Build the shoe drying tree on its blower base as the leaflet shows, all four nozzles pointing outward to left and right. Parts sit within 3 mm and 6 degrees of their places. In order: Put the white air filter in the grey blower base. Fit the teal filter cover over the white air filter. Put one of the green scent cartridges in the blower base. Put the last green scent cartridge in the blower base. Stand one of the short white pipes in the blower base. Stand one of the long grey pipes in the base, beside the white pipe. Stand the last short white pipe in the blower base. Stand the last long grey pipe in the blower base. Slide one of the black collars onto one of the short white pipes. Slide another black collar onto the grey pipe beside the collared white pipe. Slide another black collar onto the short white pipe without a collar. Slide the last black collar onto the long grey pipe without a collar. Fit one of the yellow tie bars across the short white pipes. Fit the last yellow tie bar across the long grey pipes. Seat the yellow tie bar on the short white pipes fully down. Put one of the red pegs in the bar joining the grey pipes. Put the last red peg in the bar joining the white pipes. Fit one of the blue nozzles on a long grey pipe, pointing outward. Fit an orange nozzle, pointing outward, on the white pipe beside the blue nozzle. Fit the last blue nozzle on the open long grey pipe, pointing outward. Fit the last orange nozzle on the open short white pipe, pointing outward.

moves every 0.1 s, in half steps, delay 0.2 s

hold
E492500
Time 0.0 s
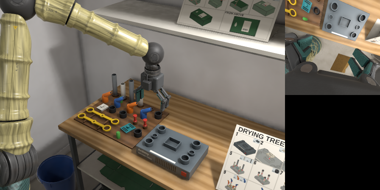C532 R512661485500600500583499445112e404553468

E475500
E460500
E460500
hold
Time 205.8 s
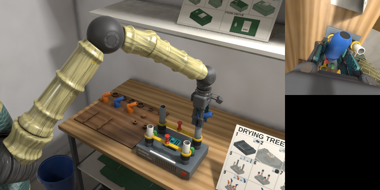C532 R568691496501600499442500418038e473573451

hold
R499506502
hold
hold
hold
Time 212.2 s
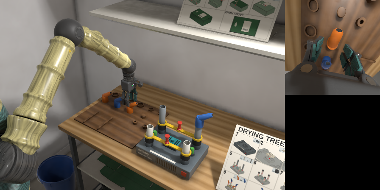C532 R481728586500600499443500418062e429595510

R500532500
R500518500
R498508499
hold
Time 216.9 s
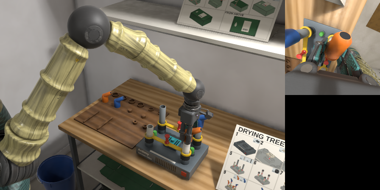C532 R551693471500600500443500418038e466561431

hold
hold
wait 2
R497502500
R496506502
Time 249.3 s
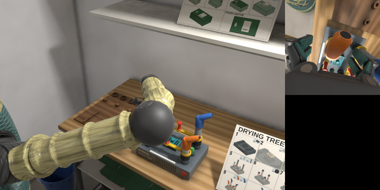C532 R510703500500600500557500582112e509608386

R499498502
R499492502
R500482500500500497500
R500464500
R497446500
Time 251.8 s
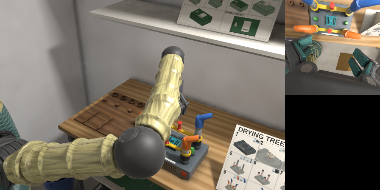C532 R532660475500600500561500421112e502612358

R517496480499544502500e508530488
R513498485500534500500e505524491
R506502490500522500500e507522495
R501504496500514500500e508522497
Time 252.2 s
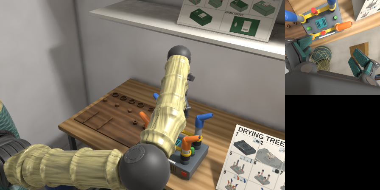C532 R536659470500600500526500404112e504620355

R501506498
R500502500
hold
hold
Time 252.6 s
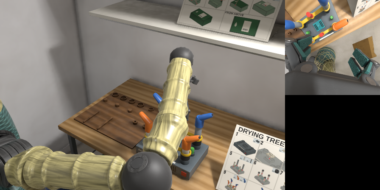C532 R537660469501600500517500402112e505623354

hold
hold
hold
hold
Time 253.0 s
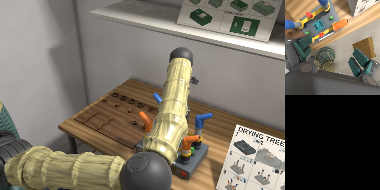C532 R537660469501600500518500402112e505623354

hold
hold
hold
hold
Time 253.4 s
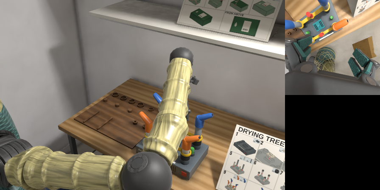C532 R537660469501600500518500402112e505623354

hold
hold
hold
hold
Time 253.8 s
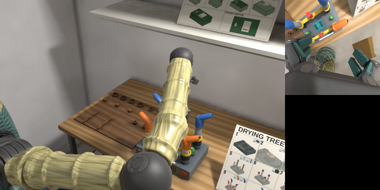C532 R537660469501600500518500402112e505623354

done
